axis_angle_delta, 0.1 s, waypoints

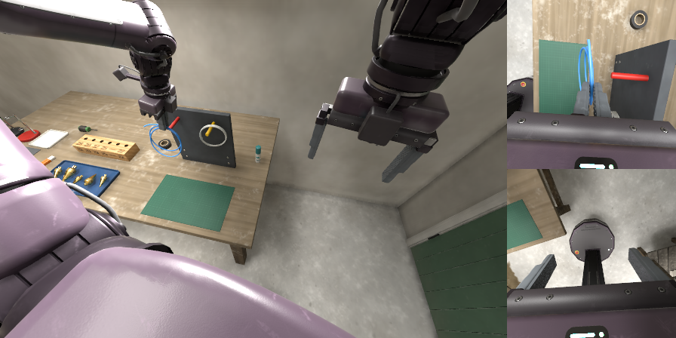R 375 -23 1257, 0 0 -100, 0 -100 0, 110. L 435 505 1121, -3 27 -96, 97 22 3, 6. Base. Camera 124 35 1483, 57 27 -77, 43 -90 0

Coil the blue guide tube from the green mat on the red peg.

right position: 0.0 0.1 0.0; rotation: 0.72 -0.70 0.02 0.1
left position: 0.0 -0.1 0.0; rotation: -0.13 -0.50 0.86 0.4; gripper: 0.0
base: 0.0 0.0 0.0
